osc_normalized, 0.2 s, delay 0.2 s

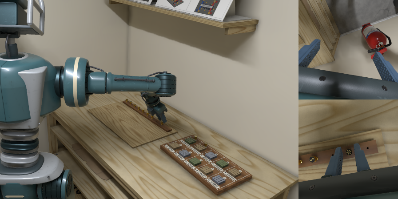R 406 -582 933, 27 -41 -87, -84 -55 0, 24. L 317 156 1373, 0 0 -100, 0 100 0, 110. Base. Camera -1032 -379 1688, 91 -8 -41, -7 -100 5

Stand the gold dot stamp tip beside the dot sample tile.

[0.001, 0.000, -0.007, 0.000, 0.000, 0.000, 0.87, 0.000, 0.000, 0.000, 0.000, 0.000, 0.000, -1.00, 0.000, 0.000, 0.000]
